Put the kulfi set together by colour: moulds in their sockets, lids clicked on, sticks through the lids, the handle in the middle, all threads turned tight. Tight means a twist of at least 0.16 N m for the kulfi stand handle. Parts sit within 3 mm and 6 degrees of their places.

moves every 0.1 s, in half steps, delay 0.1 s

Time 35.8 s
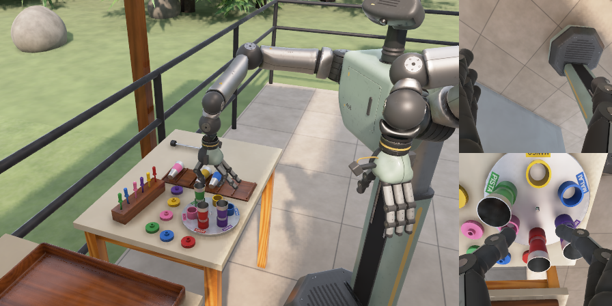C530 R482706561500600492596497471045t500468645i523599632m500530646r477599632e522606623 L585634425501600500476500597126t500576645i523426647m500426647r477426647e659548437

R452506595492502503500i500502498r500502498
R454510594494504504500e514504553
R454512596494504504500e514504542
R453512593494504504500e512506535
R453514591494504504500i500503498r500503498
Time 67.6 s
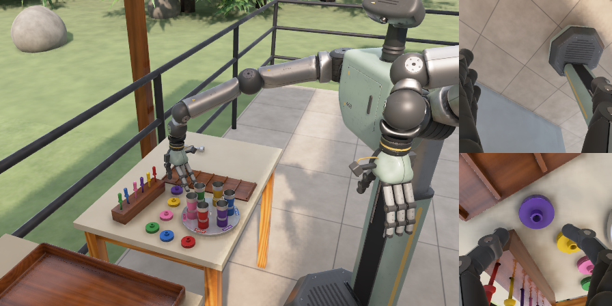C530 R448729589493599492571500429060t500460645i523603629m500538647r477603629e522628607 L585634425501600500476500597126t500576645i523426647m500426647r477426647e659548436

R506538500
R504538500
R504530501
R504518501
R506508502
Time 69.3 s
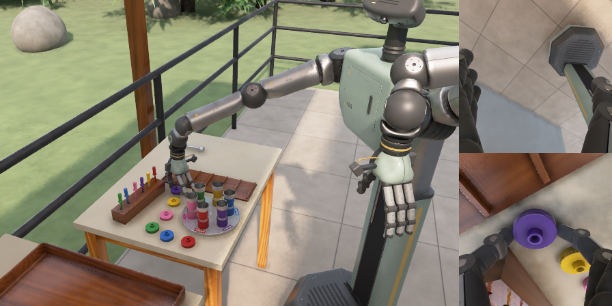C530 R448736588493599493571500429046t500467645i523598633m500531646r477595635e524635600 L585634424501600500476500597126t500576645i523426647m500426647r477426647e659548436

R510414497t500503500i500495503
R516398493
R523394485i500495503r500502498
R529402475
R536412463501498498500e500446526
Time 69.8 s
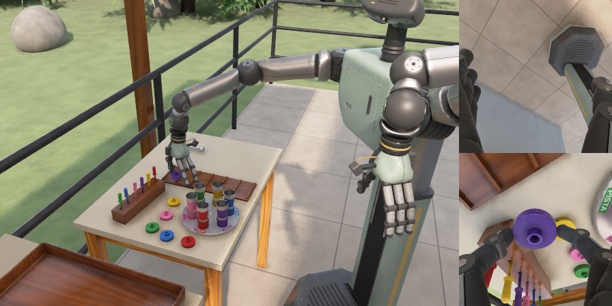C530 R452711585492599492571500429046t500467645i523592637m500531646r477593637e521616620 L585634425501600500476500597126t500576645i523426647m500426647r477426647e660548436

R544420453e499446519
R554434444e503448510
R562446436e502450501
R567464429e500464489
R570480426e498478482
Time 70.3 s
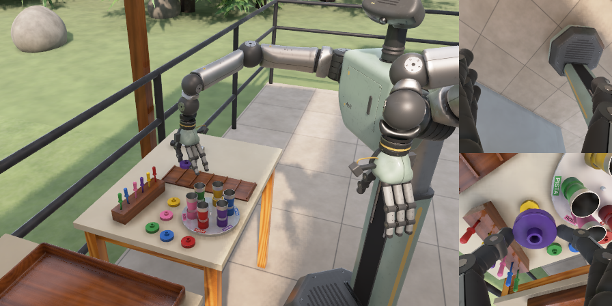C530 R466694569492599493571500430046t500467645i523591637m500531646r477591638e522603624 L585634425501600500476500597126t500576645i523426647m500426647r477426647e659548436

R571494425500500500500e497484471
R568504426e496488466
R568512426e495498459
R569520428
R569526428
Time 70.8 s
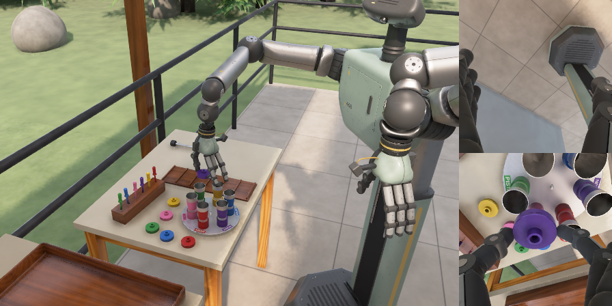C530 R483696550492599493571501430046t500467645i523591637m500531646r477591639e521601615 L585634424501600500476500597126t500576645i523426647m500426647r477426647e659548436

R563530432
R552530445
R540524460
R523514481
hold
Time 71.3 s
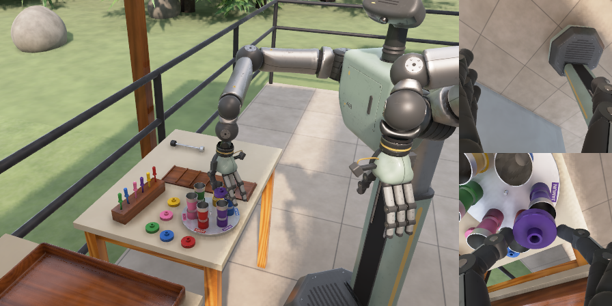C530 R497703534493600493571500430046t500467645i523591637m500531646r477591639e520606606 L585634424501600500476500597126t500576645i523426647m500426647r477426647e659548436

hold
hold
hold
hold
R499498502
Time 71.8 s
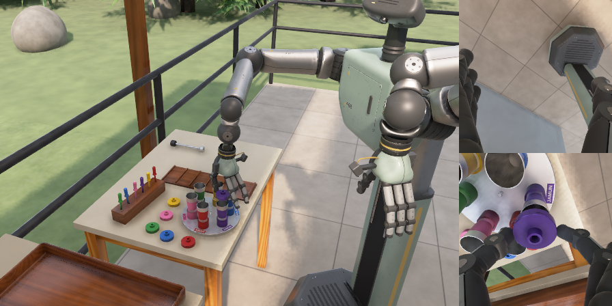C530 R497703534493600493571500430046t500467645i523591637m500531646r477591639e520606606 L585634424501600500476500597126t500576645i523426647m500426647r477426647e659548436

hold
hold
hold
R499506504496500494500t500506499i500498502m500492499r500504497
R496512505491500490500t500507499i500496503m500491499r500502499
R496518505487500489500i500494504m500490499r500500499
